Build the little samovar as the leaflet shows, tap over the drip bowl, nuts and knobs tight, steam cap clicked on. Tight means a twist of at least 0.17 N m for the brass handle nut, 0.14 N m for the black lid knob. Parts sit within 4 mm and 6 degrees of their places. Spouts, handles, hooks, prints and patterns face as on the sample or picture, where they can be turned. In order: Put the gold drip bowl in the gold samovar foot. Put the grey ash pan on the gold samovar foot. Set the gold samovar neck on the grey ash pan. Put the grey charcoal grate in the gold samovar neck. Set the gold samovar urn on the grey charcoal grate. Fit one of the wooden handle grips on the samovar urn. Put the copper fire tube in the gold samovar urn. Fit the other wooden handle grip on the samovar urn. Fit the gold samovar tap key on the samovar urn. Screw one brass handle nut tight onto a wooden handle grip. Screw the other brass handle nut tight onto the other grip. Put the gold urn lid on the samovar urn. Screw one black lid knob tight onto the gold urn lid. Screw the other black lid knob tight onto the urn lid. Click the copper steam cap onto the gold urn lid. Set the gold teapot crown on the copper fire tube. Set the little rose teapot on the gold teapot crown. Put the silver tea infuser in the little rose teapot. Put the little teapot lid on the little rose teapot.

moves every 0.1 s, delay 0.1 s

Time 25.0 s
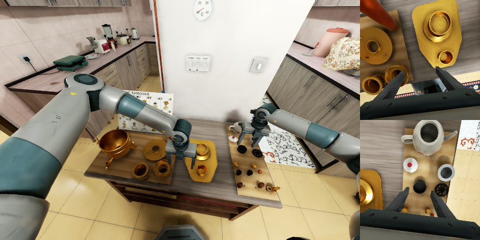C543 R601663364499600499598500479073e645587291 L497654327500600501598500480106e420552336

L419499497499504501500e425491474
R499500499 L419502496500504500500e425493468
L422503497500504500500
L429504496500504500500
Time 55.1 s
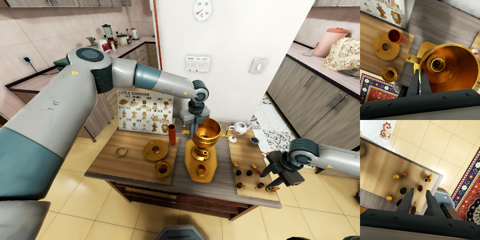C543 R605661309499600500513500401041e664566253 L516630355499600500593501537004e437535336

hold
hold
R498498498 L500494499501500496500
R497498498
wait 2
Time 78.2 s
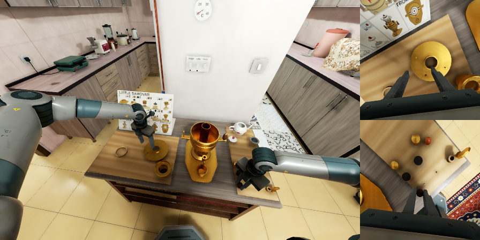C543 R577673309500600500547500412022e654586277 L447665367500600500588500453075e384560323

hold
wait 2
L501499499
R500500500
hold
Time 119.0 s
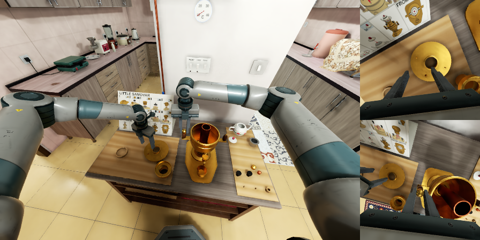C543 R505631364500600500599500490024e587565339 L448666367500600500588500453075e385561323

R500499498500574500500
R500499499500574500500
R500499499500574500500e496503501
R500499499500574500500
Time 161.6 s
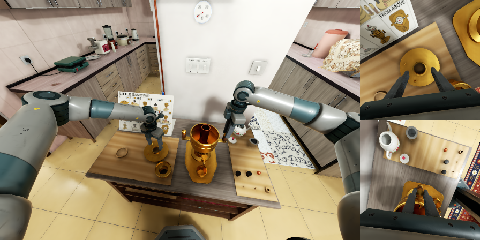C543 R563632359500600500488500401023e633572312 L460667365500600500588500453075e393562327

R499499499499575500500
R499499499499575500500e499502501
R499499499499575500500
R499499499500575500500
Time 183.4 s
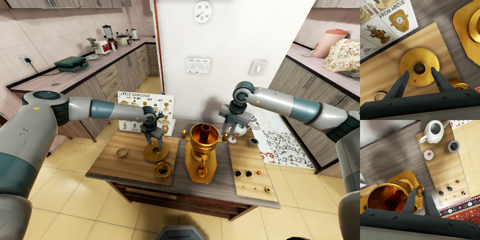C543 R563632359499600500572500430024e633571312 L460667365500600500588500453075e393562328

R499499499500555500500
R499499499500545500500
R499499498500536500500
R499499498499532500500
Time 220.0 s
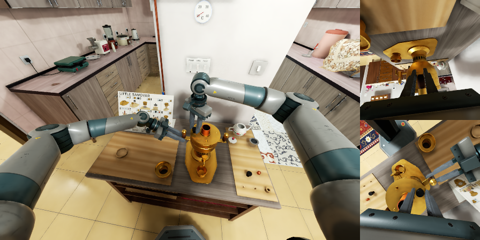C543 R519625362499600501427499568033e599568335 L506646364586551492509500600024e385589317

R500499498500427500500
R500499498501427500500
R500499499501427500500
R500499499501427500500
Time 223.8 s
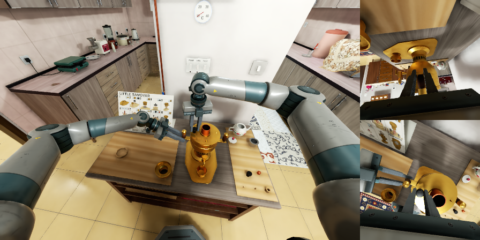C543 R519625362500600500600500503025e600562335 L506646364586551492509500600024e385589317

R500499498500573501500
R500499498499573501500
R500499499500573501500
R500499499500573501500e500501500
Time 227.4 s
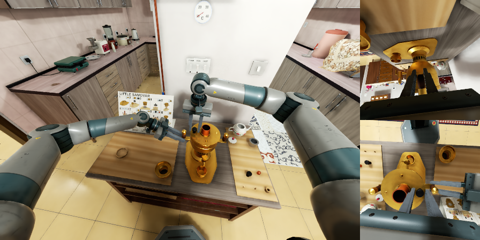C543 R519625362499600500401499515034e599567335 L506646364586551492509500600024e385589317

R500499498500426500500
R501499499500427500500e499494501
R500499499500427500500
R500499499501427500500
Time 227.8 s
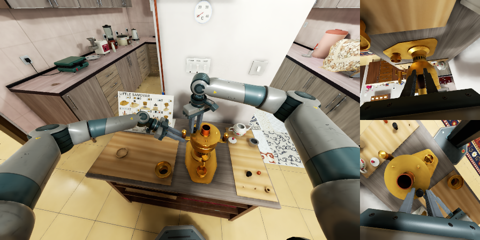C543 R519625362499600500421500439034e600566335 L506646364586551492509500600024e385589317

R500499499501427500500
R500499499501427500500
R500499499501427499500
R500499499500427499500
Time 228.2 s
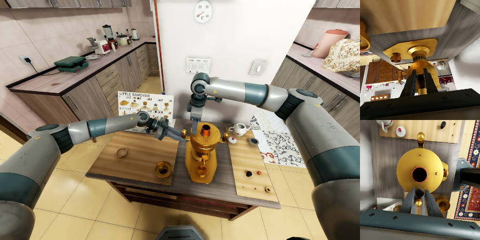C543 R519625362499600501489500401034e600564335 L506646364586551492509500600024e385589317

R500499499500427499500
R500499499500427500500
R500499498500427500500
R501499498501427500500e501494500
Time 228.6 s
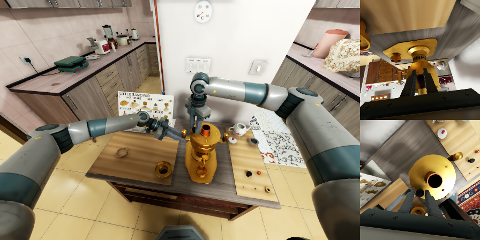C543 R519625362500600500564500423034e600563335 L506646364586551492509500600024e385589317

R500499498501427500500
R500499499501427500500
R500499499500427499500
R500499499500427499500
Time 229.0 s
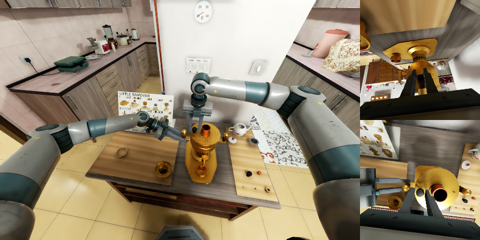C543 R519625362499600501600501493034e600562335 L506646364586551492509500600024e385589317

R500499499501426499500
R500499499501430500500
R501499499501449500500
R501499499500471500500
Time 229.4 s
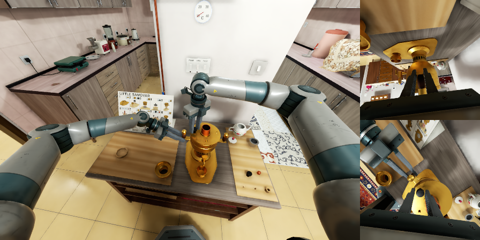C543 R519625362499600501574500567034e600561335 L506646364586551492509500600024e385589317

hold
R500499499500496500466
hold
hold
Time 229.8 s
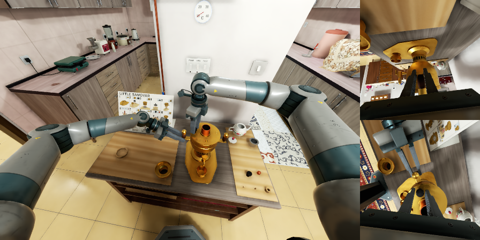C543 R519625362499600500555500583034e600561335 L506646364586551492509500600024e385589317

hold
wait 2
R500499499500520500500
R500499499500540500500
R500499499500556500500
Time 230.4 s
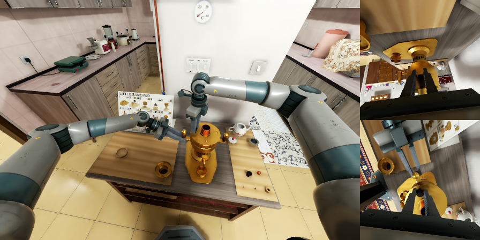C543 R519625362499600500558500582025e600561335 L506646364586551492509500600024e385589317

R500499498500561500500
R500499498500563500500
R500499499500564501500
R500499499499564501500e500500500
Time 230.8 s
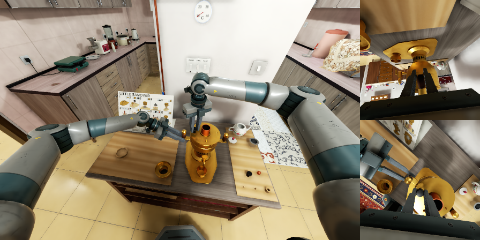C543 R519625362500600501595500532025e600562335 L506646364586551492509500600024e385589317

R500499499499564501500
R500499499499564501500
R500500498500564501500
R500500498500564501500
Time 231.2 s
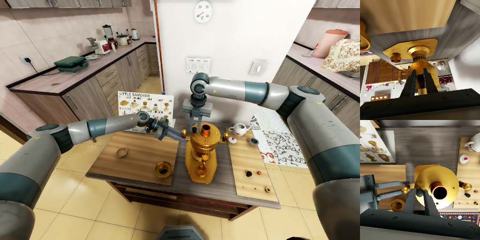C543 R519625362500600500593500462025e600562335 L506646364586551492509500600024e385589317

R500500498500562501500
R500501499500553501500
R500502499500541501500
R500502499500534501500
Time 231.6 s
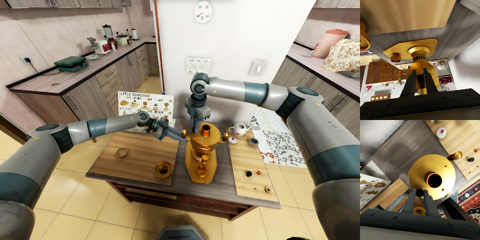C543 R519625362500600500549500413025e600563335 L506646364586551492509500600024e385589317

R500502499500530500500
R500502499500530500500
R501502499500530500500
R501502499500530500500
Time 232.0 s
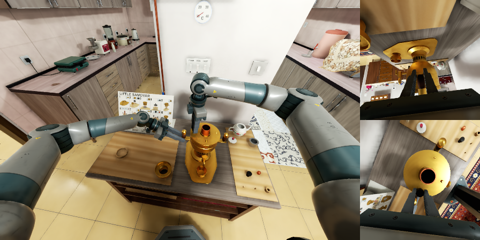C543 R519625362500600500515500401025e600564335 L506646364586551492509500600024e385589317

R501502499500529500500
R501502498500521500500
hold
hold
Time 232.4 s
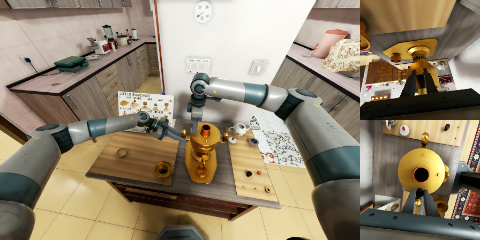C543 R519625362499600500484500401025e600565335 L506646364586551492509500600024e385589317

hold
hold
hold
R500501499500500500512
R500500498
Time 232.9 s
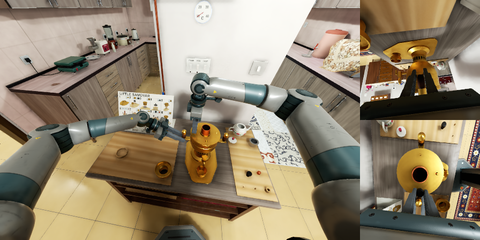C543 R519625362499600500480500402025e600565335 L506646364586551492509500600024e385589317

R500499499
R500497499
hold
hold
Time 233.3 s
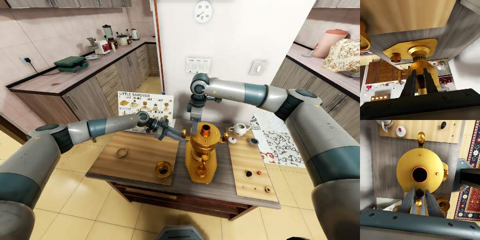C543 R519625362499600500480500402037e600565335 L506646364586551492509500600024e385589317

hold
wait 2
R501486498500498500500
R503472497500496500500
R511462494500491500500
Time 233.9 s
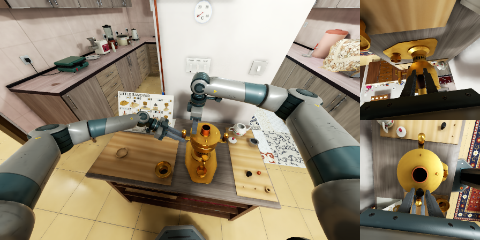C543 R519624362499600500481500402037e600564335 L506646364586551492509500600024e385589317

R521462489500487500507
R537472481500483500500
R552485474500480500500
R563500469500478500500
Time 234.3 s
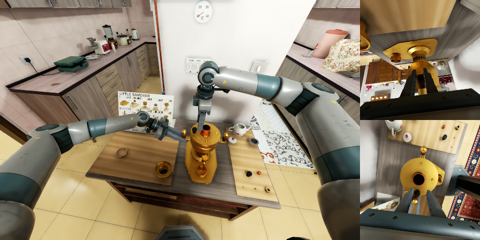C543 R527613359499600501495501400044e605558333 L507646364586551492509500600024e385589317

R568512467500477500500
R569522466499476499500e563512454
R568528466499475499500e560513450
R566534466499474499500e556513447
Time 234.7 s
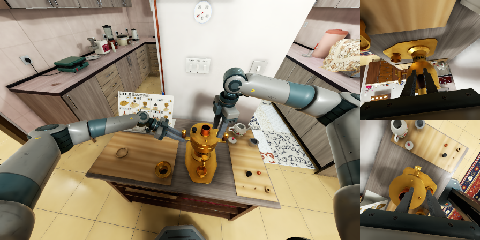C543 R548617349499600501521501402044e625560321 L506646364586551492509500600024e385590317

R564538466499474499500
R563541468500474499500
R561544469500474499500
R559547470500474500500
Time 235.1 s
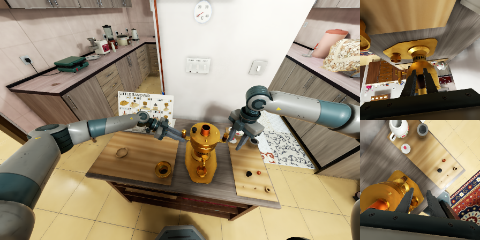C543 R568629339499600500548501412044e642564303 L506646364586551492509500600024e385589317

R557550471500474500500
R553552473500475500500
R549555475500476499500
R541554479500477499500
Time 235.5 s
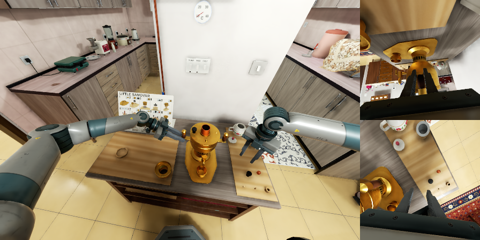C543 R586646330499600500570501429044e655568283 L506646365586551492509500600024e385589317

R532550483500478499500
R521542489501479499500
R512532493501482499500
R505520496501487500500e499502501
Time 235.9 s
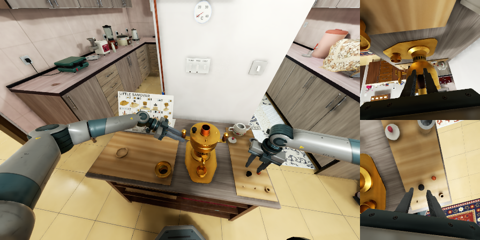C543 R596661326500600500585500448044e659570273 L506646365586551492509500600024e385589317

R501510497500493500500
hold
hold
hold
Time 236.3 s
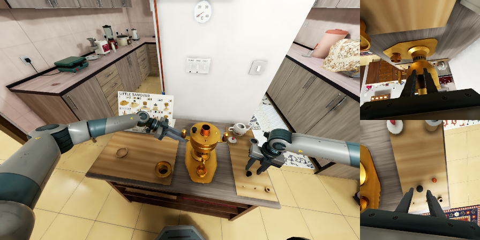C543 R597665325500600500590500456044e659570272 L506646365586551492509500600024e385589317

hold
hold
hold
R499498500
R498498500
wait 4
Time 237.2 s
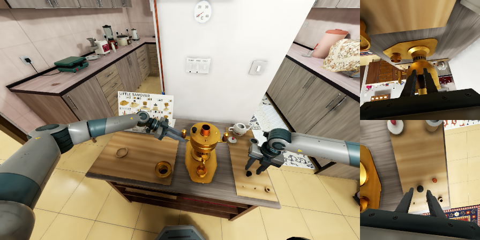C543 R597665325500600500590500456044e659570273 L506646365586551492509500600024e385589317

R500509498
R500518498
R500525498
R499525499
R499521498
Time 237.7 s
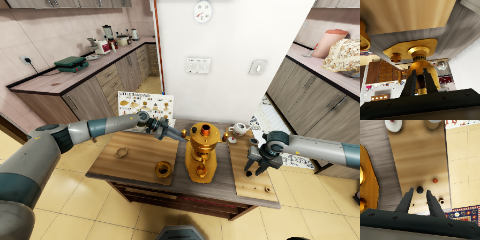C543 R597670325500600500590500456044e658572274 L506646365586551492509500600024e385589317

R499516499
hold
R500504499
hold
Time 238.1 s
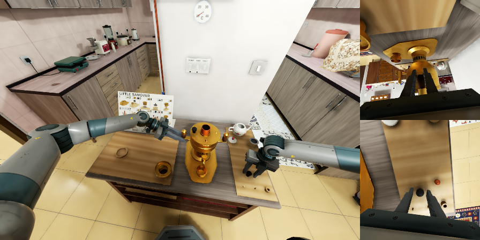C543 R597676325500600500590500456044e657575275 L506646365586551492509500600024e385589317

R500500499500500499460
R499499499500500499460
R499499499500500500464
hold
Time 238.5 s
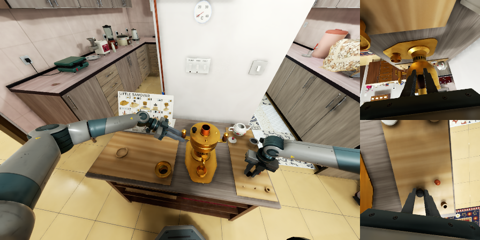C543 R597676325500600500590500456025e657575275 L506646365586551492509500600024e385589317

hold
hold
hold
hold
R499485499500499500500
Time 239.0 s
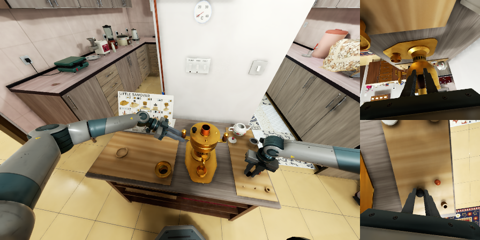C543 R597676325500600500590500456025e657575275 L506646365586551492509500600024e385589317

R498469500500497499500
R493450504501491500500
R486437509500485500500
R478431515500480500500
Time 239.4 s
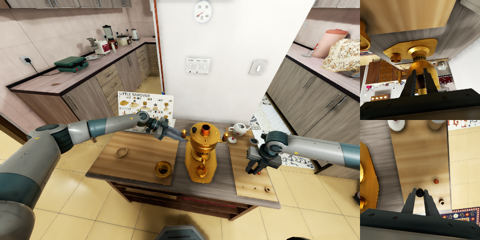C543 R596666326500600501592500460025e658572274 L506646365586551492509500600024e385589317

R470429521500476499500
R463432526500474499500e482485543
R458435530499473499500
R454439532499472500500
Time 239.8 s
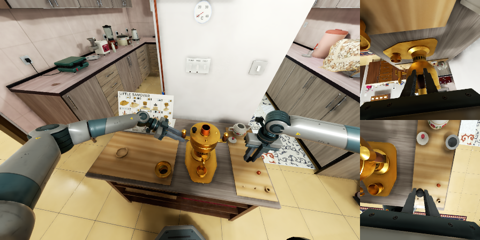C543 R587645333500600501599500485025e656568281 L506646365586551492509500600024e385589317

R451443534499471500500
R449447537500470500500
R447451538500470500500
R445456540500471500500
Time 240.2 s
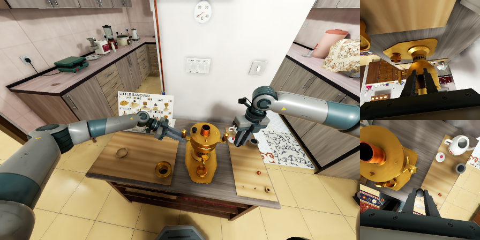C543 R572627344500600500599500517025e646563298 L506646365586551492509500600024e385589317

R444463540500472500500e449483555 Le502501501
R448474537501474500500
R455485532501475500500
R468499523501478500500
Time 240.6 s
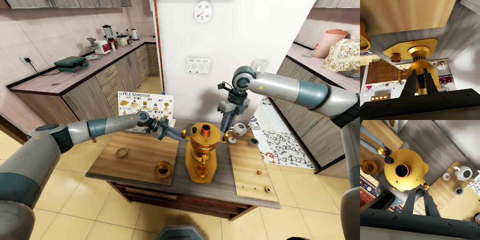C543 R555616357501600499589500546025e631558316 L506646364586551492509500600024e385589317

R480508514501481500500
R490510506
hold
R499502500
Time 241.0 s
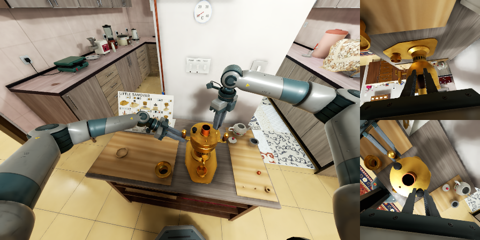C543 R548618362501600500578499562025e623558322 L506646364586551492509500600024e385589317

R500500499500499500500
hold
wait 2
R500500498
R501502497500500501500
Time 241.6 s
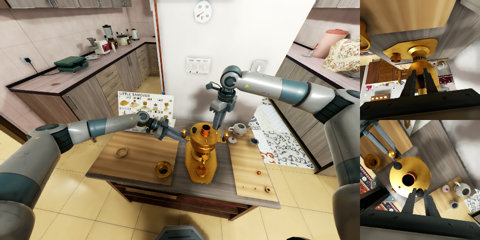C543 R548618362501600500577499563025e623559322 L506646364586551492509500600024e385589317

R502503496
R503504496
R503504496
R503505496
